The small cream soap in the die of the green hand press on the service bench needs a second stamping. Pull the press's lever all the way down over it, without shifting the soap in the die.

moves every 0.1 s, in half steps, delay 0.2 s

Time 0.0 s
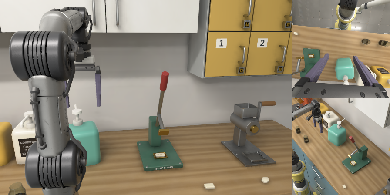C516 R451556407500600500402500482080e459511337

hold
R503500503500498497500
R509498508502494493500
R520494517502488487500
R529492528503482479500
R536492535503478473500
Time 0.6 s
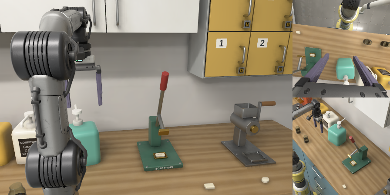C516 R453555409505600501403505477080e459511338

R540490537503478473500
R541490536502478472500
R541490536501476470500
R541490536501476470500
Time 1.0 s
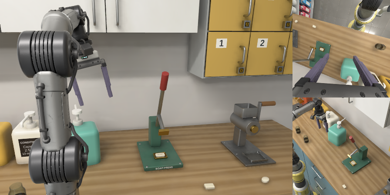C516 R462553417525597506411525462080e458511344

R541490536498478470500
R543490535498478470500
R543490535497478469500
R543490532494480468500
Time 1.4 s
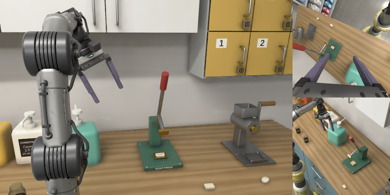C516 R471551425545589512427544447080e457511348

R543492532492482470500
R544492530492482470500
R546492529494482468500
R546492529491482468500
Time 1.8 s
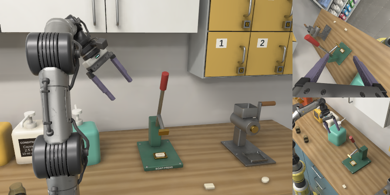C516 R481549432562577515448555435080e456511352

R545492528491482468500
R546492526488484468500
R546492523488486468500
R546496523488488468500
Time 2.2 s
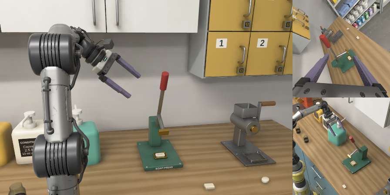C516 R491547439577561520472560425080e456512355

R546494523488488468500
R548496522487488466500
R548496519485490468500
R548496519485492468500
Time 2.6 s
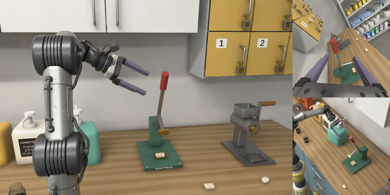C516 R501546444588542523494557418080e456513358

R550498518484492466500
R550500518485494470500
R550502515489496478500
R546502513494498484500
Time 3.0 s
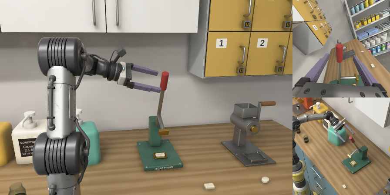C516 R512546448594522524512546412080e457514363

R538502510498498491460
R526502506499500498460
R517502504500500500460
R510502502500500500460
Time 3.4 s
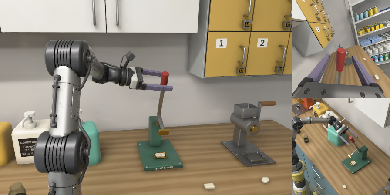C516 R521546451596516525516542411050e459515366

R503500500500500500460
R500500500500500500471
hold
hold
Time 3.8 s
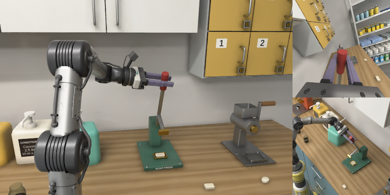C516 R522546452596516525516542411026e459515366

R501506489504500502500
R503512479510500502500
R506522461520500504500
R510534444529500507500
R511546436535502507500
R511554433538502507500
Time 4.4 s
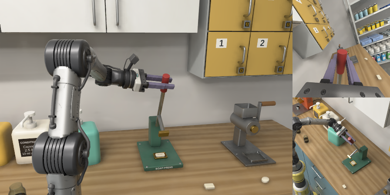C516 R523549446595514527516552416026e459514359

R511560436539502509500
R509564440538502510500
R510570444538502510500
R508574448538502510500
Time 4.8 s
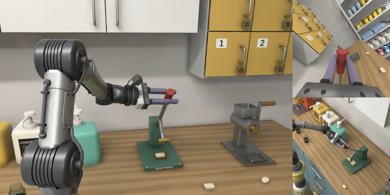C516 R525559434594510531514574434026e459515351

R507580452538500510500
R506584458538500510500
R506586464538502510500
R505588469538502510500
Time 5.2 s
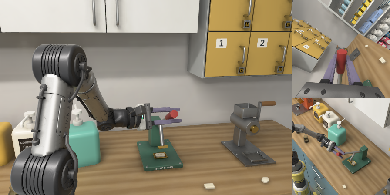C516 R527573424594506534510590458026e460518352

R503588476535500510500e516534562
R503584482529500509500
R501572489525500508500
R502562493521500509500
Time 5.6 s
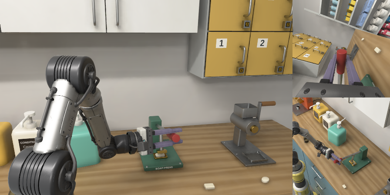C516 R528589419594501535505599484027e463525364

R502550496515500508500
R500540497510500505500
R500534500507500505500
R500528500504500505500
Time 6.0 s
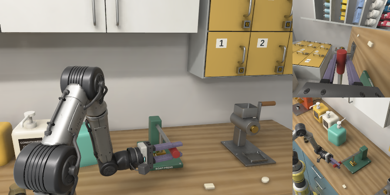C516 R528598417594499535502600499026e464530371

R500524500503498503500
R500522500503498503500
R500520500
R500518500
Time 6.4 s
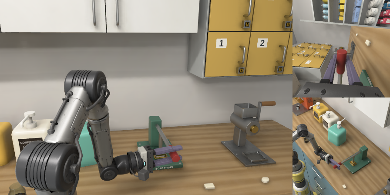C516 R528600417594498535501600502026e465532373

hold
hold
R500518500501500504500
R500520500
hold
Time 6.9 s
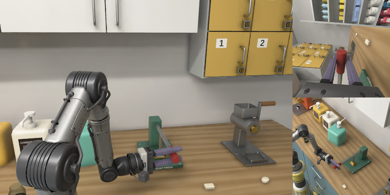C516 R528601417594498535501600503026e465533373

hold
R500508500494500502500
R500494500489500502500
R500472503482500500500
R498456504473500499500
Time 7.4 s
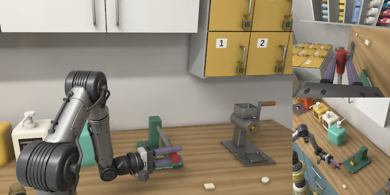C516 R528597417594500535502600497026e464531371

R499446508469500498500
R498444513468500496500
R497444515465500496500
R497444521465500496500
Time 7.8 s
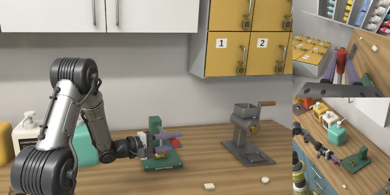C516 R528583420594504534506596473026e462521359

R497446524468500496500
R495448528468500496500
R495450531468500496500
R494450536468500496500
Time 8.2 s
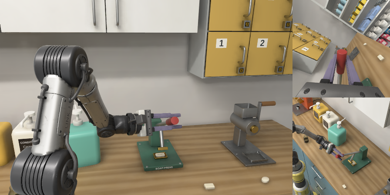C516 R527570425594508533509587452026e460516351

R494452539466500495500
R494454542468500493500
R492456546468500493500
R492458549469500495500
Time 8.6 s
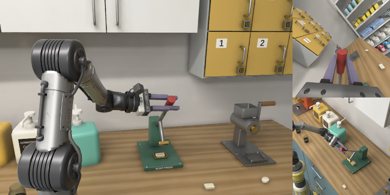C516 R525558435594512530513571431026e459514352

R492464549471500493500
R492470546474500494500
R494478539478500495500
R496486529483500496540
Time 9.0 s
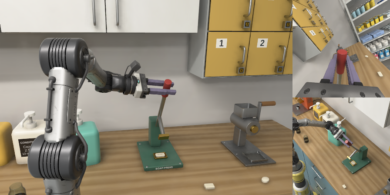C516 R523549446595515527516552416026e459514361

R497492518490500498540
R498496510494500500540
R491494505497500500532
R480496498
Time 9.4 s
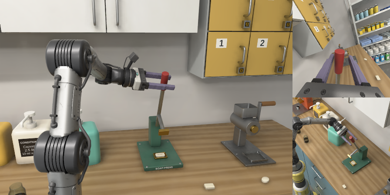C516 R522546451595516525516543411062e459515365

R462494493
R446490486
R433488483
R426488481
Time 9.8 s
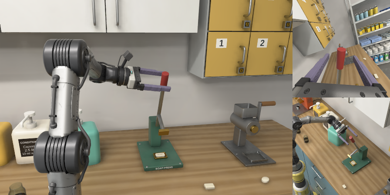C516 R514545449595516525517543411080e457514363

R429488482
R440490485
R460494490
R476496494
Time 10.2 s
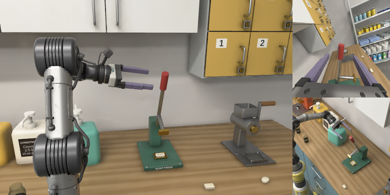C516 R499542445595516525517543411080e454514360

R489498496
hold
hold
hold
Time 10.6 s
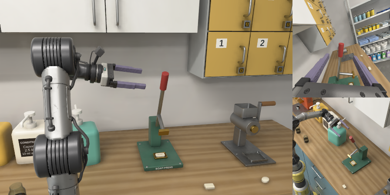C516 R496542444595516525516543411080e454514360

hold
hold
hold
hold
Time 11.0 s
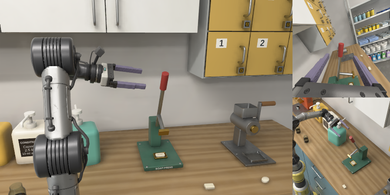C516 R496542444595516525516543411080e454514360

hold
hold
hold
hold
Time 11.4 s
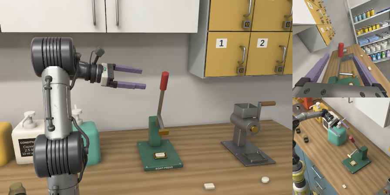C516 R496542444595516525516543411080e454514360

done
